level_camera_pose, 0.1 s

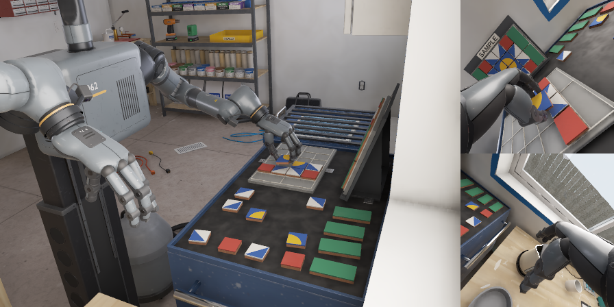R -204 325 545, 0 100 0, 90 1 -45, 96, tips 17 -13 122, 29 106 123, 6 107 125, -18 107 121. L 132 540 1117, 22 97 -6, -80 22 56, 40, tips 17 -18 123, 26 -75 125, 6 -74 125, -13 -42 57. Base. Camera 597, -3 42 91, 100 7 0
R449581386500600500590501455096t500500500i500500500m500500500r500500500 L533635529522597494420522556040t500500500i500500500m500500500r500500500 B500500500

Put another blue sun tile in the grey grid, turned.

L534636534525597497415523548025t500492499i500504500m500505499
